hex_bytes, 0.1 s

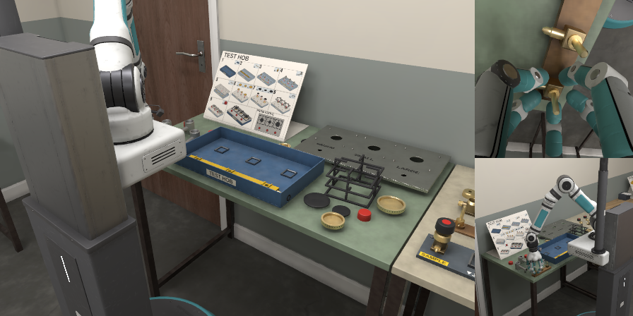R -380 595 1280, -6 99 -9, -96 -8 -25, 29, tips 0 -23 146, 21 -7 147, 13 18 146, -13 18 147, -21 -7 146. Base. Camera 632, -1 47 88, 100 3 0

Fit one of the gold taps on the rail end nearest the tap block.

800800800800800800D0E800800800800800800800800800800800800800800800800800800
